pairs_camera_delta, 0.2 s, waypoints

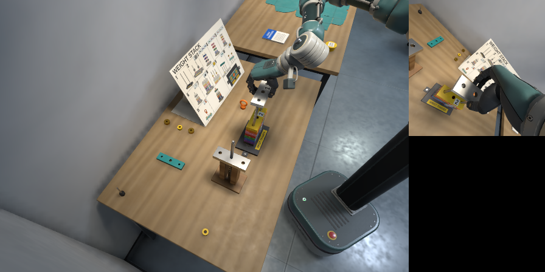R 189 -151 804, 10 46 88, -91 -32 28, 38, tips 16 12 125, 23 65 125, 5 64 125, -10 41 58, -21 38 54. Base. Camera 868, -4 -57 -82

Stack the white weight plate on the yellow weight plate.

position x=+0 y=+5 z=+7 grip=-15 thumb thumb_x=+2 thumb_y=+34 thumb_z=-8 index index_x=-2 index_y=-17 index_z=-6 middle middle_x=+0 middle_y=-16 middle_z=-7 ring ring_x=+0 ring_y=+0 ring_z=+0 little little_x=+1 little_y=+0 little_z=+0 | base forward=+0 left=+0 turn_left=+0.0
